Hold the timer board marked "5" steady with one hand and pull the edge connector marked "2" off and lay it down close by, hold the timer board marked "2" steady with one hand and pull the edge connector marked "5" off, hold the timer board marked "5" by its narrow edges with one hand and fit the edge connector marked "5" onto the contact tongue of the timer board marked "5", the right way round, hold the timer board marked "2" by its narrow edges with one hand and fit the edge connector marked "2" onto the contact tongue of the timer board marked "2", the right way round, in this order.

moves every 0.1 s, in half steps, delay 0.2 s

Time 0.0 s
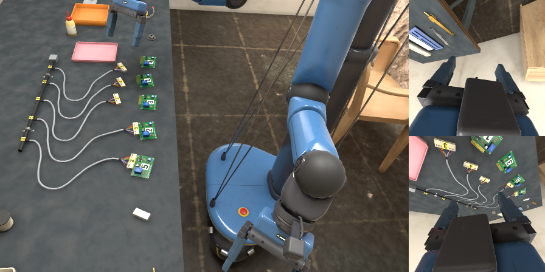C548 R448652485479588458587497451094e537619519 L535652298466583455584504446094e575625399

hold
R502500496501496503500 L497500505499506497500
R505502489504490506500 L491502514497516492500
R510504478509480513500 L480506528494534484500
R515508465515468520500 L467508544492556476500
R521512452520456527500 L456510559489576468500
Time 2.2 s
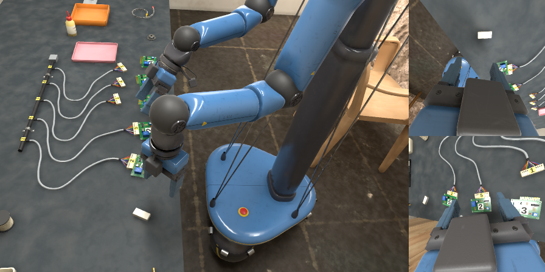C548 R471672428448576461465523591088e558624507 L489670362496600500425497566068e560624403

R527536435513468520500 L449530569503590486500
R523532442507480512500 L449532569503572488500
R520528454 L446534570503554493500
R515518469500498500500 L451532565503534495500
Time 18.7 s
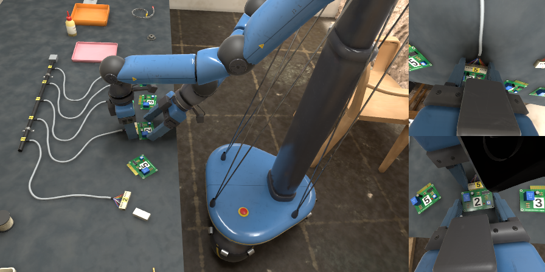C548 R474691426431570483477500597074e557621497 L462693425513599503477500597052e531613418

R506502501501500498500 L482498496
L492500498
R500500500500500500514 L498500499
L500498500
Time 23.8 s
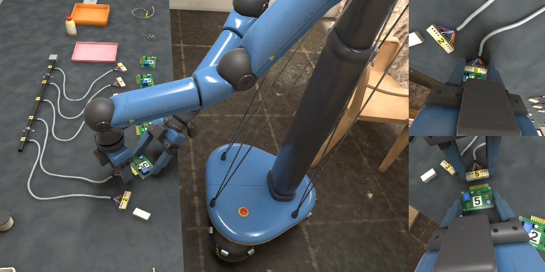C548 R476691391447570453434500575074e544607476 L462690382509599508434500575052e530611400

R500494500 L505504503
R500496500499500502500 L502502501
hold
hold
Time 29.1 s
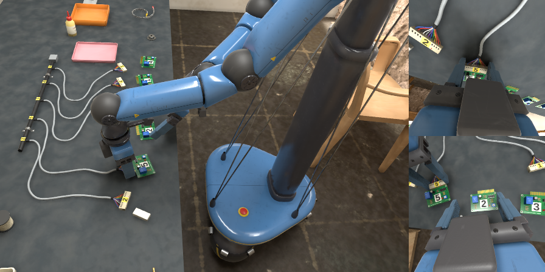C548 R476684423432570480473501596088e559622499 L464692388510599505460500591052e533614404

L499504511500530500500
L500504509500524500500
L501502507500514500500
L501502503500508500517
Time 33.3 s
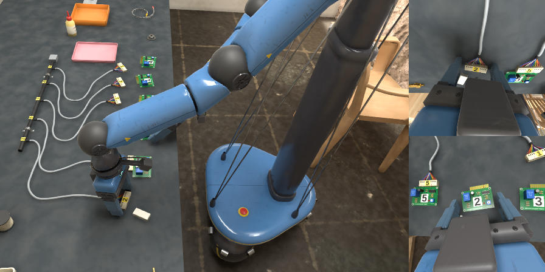C548 R475692426431571483476500597088e557622498 L465693362515599498515500599069e524605392

hold
hold
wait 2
R500498500 L500492500
R500496500499500502500 L501480503
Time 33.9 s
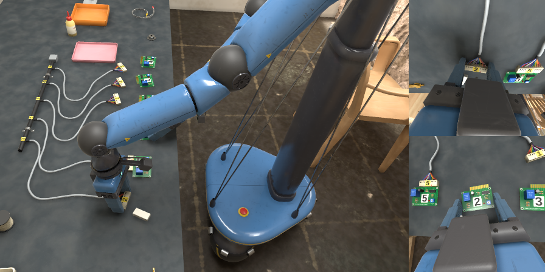C548 R475691426431571483476500597074e557621497 L465693362515599498515500599052e524605392

R502494501498500504500 L500468509
R502492501497500505500 L500460518500498500500
R500494500499500506500 L497464539499494502500
R500496500 L494478559499490502500
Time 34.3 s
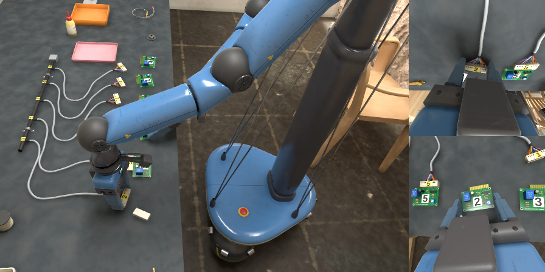C548 R475691426430570483476500597074e558622498 L465689362515599498515500599052e527607394

R500496500499500502500 L492490576500486500500
L489498586502484501500
L491502591501484503500
L491500591501484503500
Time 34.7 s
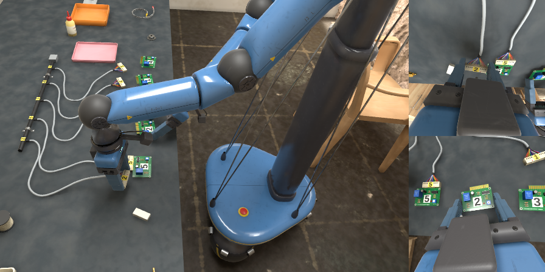C548 R475690426428567483476500597074e558622499 L463684374514599498507501600052e530611400

L491500591501484503500
L490498590501484503500
L492502585502484501500
L493508579502486501500
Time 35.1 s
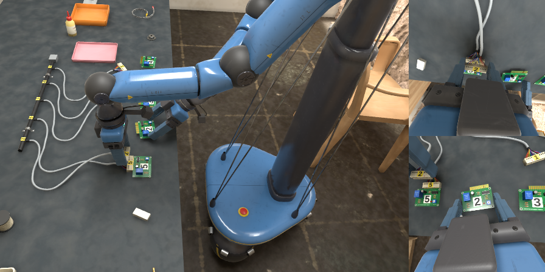C548 R475690426428567482476500597074e558622499 L461684395512599500495501600052e532614408

L494514573501488503500
L495518564501488503500
L497520556501490503500
L501518549500492500500
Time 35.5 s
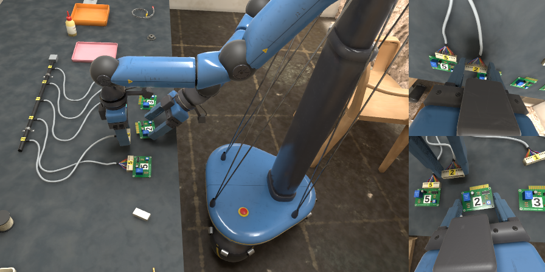C548 R475690426428567482476500597074e558622499 L459686413511599501484501599052e532614414

L504516533500494500500
L505514518
L507510508
L505506503
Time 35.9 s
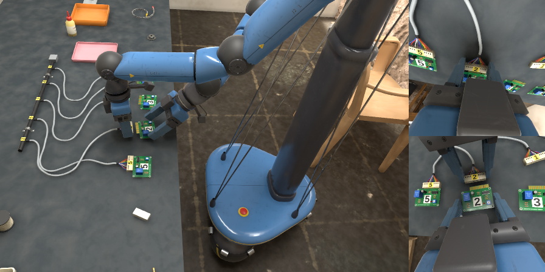C548 R475690426428567482476500597074e558622499 L459690423510599502477501597052e531613418

hold
hold
hold
hold
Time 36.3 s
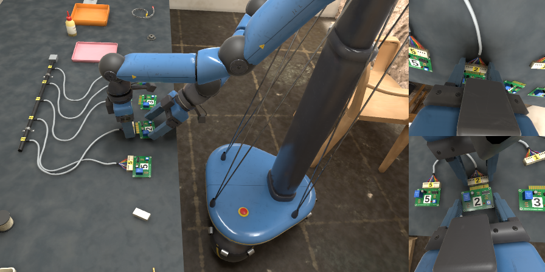C548 R475690426428567482476500597074e558622499 L460692424510599502477500597052e532614418

hold
L503498499499498502500
L504498502
L505498503
L504498502
L506500501
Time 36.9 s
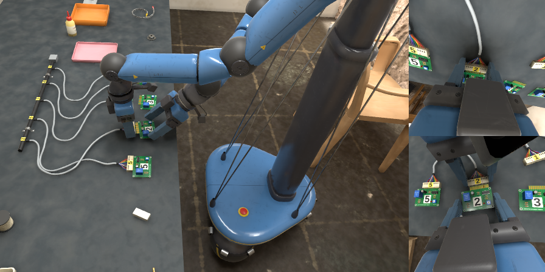C548 R475690426428567482476500597074e558622499 L461691424509600502476501597052e533615419

R498498499 L508500502501500498500
R496496500499500502500 L513502502
R492494498 L514502503500500496500
R490494497498500504500 L519504502
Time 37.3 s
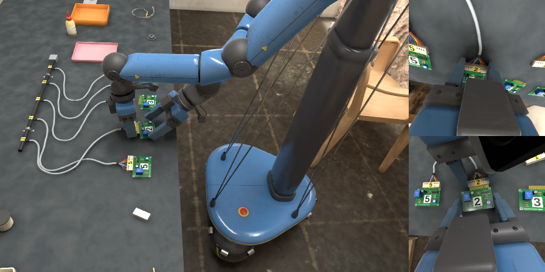C548 R475690426428567482476500597074e558622499 L462691425509600502476500597052e534615419

R487492496 L523506502501500494500
R487492496499500506500 L525508503
R485492495 L525508503
R485492495 L522508504502500492500
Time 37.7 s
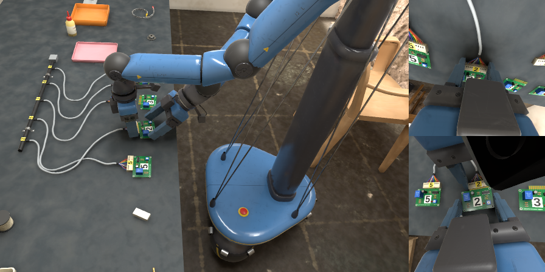C548 R475690426428567482476500597074e559622499 L463692425509600502476500597052e535616419

R485490495497500505500
hold
hold
R488494497498500504500 L514504503500500496500
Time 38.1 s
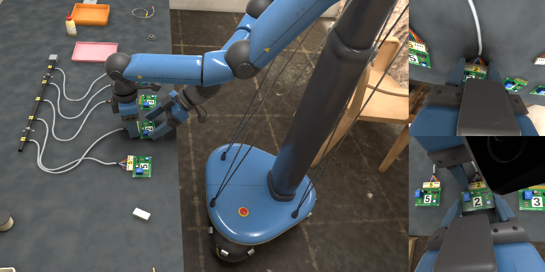C548 R475690426428567482476500597074e559622499 L463692425509600502476500597052e536616419

R492496498499500502500 L508502502499500497500
R497500501 L502500501501500498500
R502502501500498500500 L496498498500500500500
R502504501
hold
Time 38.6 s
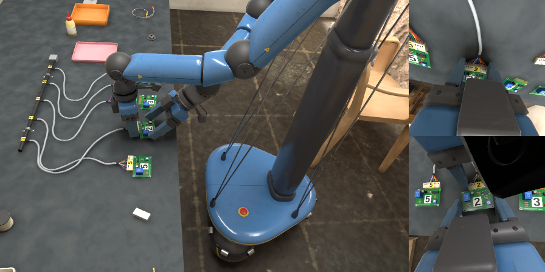C548 R475690426428567482476500597074e559622499 L463692425509600502476500597052e536616419

R504502502
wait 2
R504504502
L497500501
R504506502 L498502499
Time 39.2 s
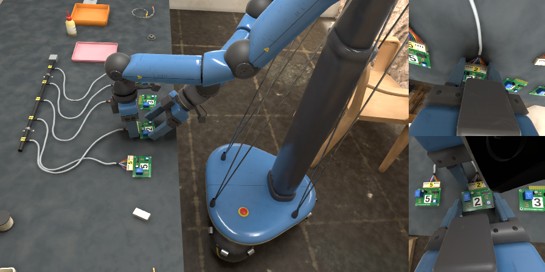C548 R475690426428567482476501597074e559622499 L463692425509600502476501597052e536616419

R502508501 L498504499
L500504500
R504504502501500498514 L500502500500500500517
hold
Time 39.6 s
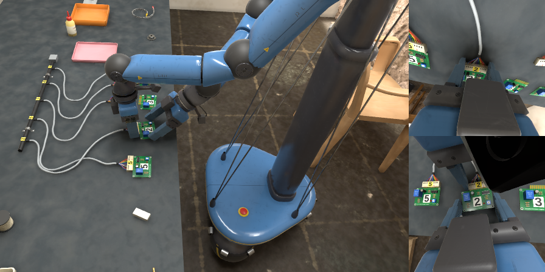C548 R475691426428567482476500597074e558622498 L463693425509600502476500597052e536616419

R502500501
hold
hold
hold
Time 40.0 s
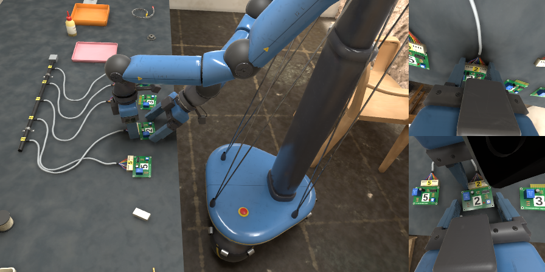C548 R476691426429568482476500597088e558622498 L463693425509600502476500597058e535616419

hold
hold
R500492500 L500492500
R501482503 L501482498
R505472509 L502470492
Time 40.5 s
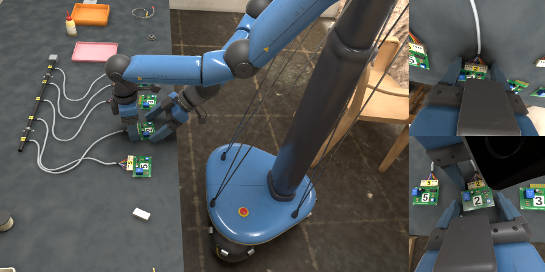C548 R476691426429568482476500597088e558622498 L463693425509600502476500597069e535616419

R508462520 L502460481499500502500
R514458536 L504456464499500506500
R520460550 L505456449499500506500
R523460558 L504454442497500505500
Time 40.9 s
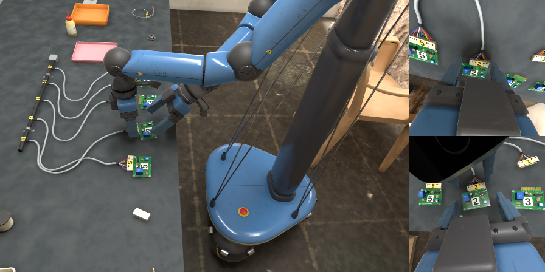C548 R477684429429568482476500597088e561624503 L463686422508600502476500597069e538617418

R525460563 L504454437497500507500
R524462565 L502456436498500508500
R522462564 L503458439498500508500
R522464560 L503464448497500505500
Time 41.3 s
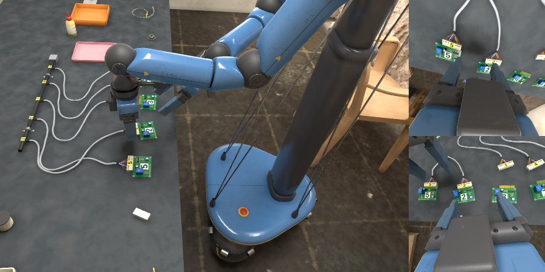C548 R482675442429568482476501597088e569626516 L464675408502600500476500597069e542619414

R522468555 L501474461498500504500
R516476541 L502486479
R507486526 L500494491
R504494511
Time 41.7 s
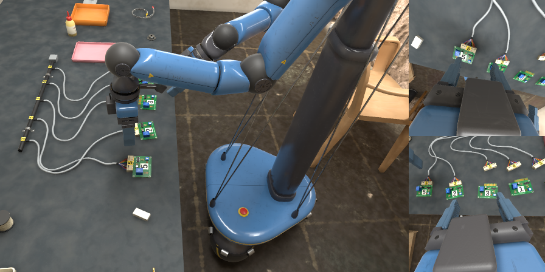C548 R487668455429568482476501597088e578627527 L465668398498600499476500597069e544620411

R501498503
hold
hold
hold
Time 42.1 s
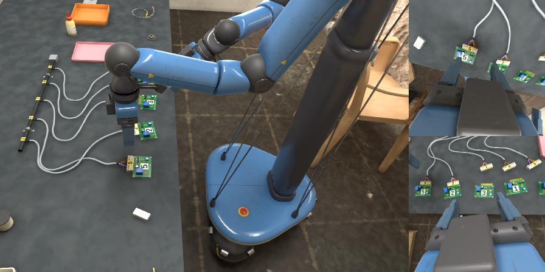C548 R488666457429568482476500597088e580627530 L465668398498600499476500597069e544620410

hold
hold
hold
hold
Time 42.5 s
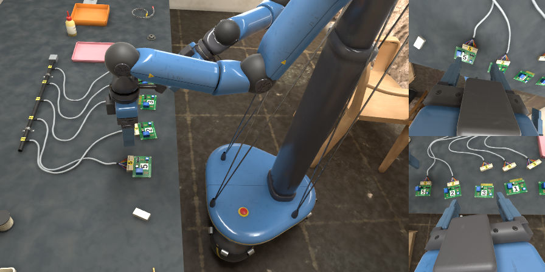C548 R488666457429568482476500597088e580627530 L465668398498600499476500597069e544620410

hold
hold
hold
hold
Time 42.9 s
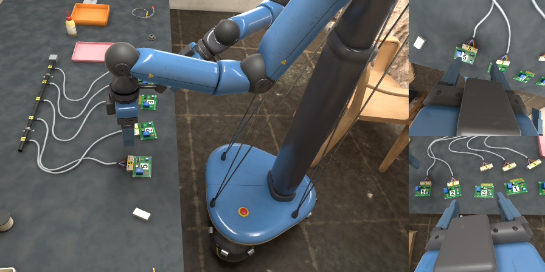C548 R488666457429568482476500597088e580627530 L465668398498600499476500597069e544620410

done
